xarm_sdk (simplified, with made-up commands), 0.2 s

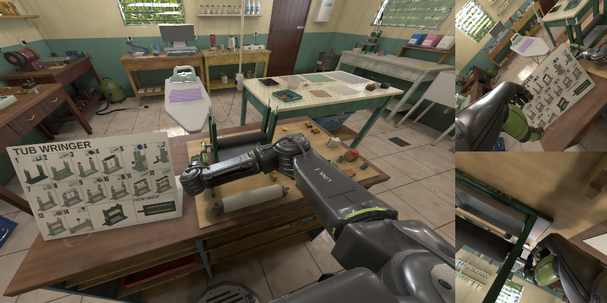R 598 -67 114, 93 -25 25, 26 -1 -97, 10, tips 14 30 124, 16 64 125, 6 45 62, -10 43 56, -22 42 51. L 352 330 349, 0 0 -100, -97 25 0, 64, tips 15 -7 125, 21 -86 126, 4 -87 126, -13 -87 122, -27 -89 109. Base. Head -17 42. Camera 103 -21 534, 71 -21 -67, -29 -96 0
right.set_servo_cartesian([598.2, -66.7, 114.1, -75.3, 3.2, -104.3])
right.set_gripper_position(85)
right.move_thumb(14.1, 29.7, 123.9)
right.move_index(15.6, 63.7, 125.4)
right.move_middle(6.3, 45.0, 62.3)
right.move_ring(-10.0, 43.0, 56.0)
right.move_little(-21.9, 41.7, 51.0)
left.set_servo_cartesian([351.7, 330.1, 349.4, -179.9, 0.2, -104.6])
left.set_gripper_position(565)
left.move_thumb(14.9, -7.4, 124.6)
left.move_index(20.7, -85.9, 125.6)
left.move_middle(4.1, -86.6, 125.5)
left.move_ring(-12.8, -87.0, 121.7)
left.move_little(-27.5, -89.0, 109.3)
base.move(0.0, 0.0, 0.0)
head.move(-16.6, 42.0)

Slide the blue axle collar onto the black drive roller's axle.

right.set_servo_cartesian([598.3, -68.4, 113.5, -73.0, -5.4, -106.9])
right.set_gripper_position(0)
right.move_thumb(16.1, 41.3, 121.1)
right.move_index(17.2, 52.1, 122.1)
right.move_middle(6.3, 44.8, 63.1)
right.move_ring(-10.2, 43.2, 55.8)
right.move_little(-21.5, 41.7, 50.9)
left.set_servo_cartesian([351.4, 329.6, 349.8, -179.8, 0.2, -104.6])
left.set_gripper_position(569)
left.move_thumb(15.0, -7.1, 124.6)
left.move_index(20.7, -86.0, 125.6)
left.move_middle(4.1, -86.7, 125.6)
left.move_ring(-12.8, -87.2, 121.7)
left.move_little(-27.5, -89.0, 109.4)
base.move(-0.1, -0.2, 0.0)
